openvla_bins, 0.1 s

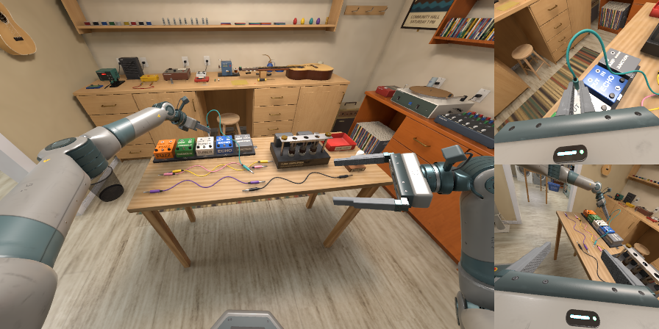R 257 43 463, -83 7 55, 34 -72 61, 128. L -223 -192 900, 46 9 89, 79 41 -45, 13. Camera 580, 0 -75 -67

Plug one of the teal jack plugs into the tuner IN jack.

128 128 128 128 128 128 255 128 130 129 130 130 125 0
